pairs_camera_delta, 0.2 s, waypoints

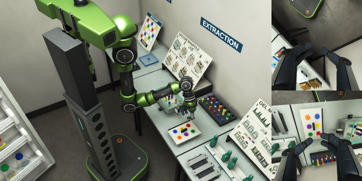R 311 150 1413, 1 61 79, -43 -71 56, 20, tips 0 -19 145, 12 18 146, -12 18 146. L -411 -240 1900, 20 72 67, -94 -5 34, 22, tips 0 20 146, 12 -19 146, -12 -18 146. Base. Camera 2148, -7 -70 -71

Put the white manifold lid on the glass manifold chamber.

R: position x=+2 y=+40 z=+37 rotation rx=+0.0 ry=-0.1 rz=-0.2 grip=-10 thumb thumb_x=+0 thumb_y=+8 thumb_z=-2 index index_x=+0 index_y=-6 index_z=-1 middle middle_x=+0 middle_y=-6 middle_z=-1 | L: position x=+0 y=+0 z=+0 rotation rx=-0.1 ry=+0.0 rz=+0.1 grip=+1 thumb thumb_x=+0 thumb_y=+0 thumb_z=+0 index index_x=+0 index_y=+0 index_z=+0 middle middle_x=+0 middle_y=+0 middle_z=+0 | base forward=+0 left=+0 turn_left=+0.0
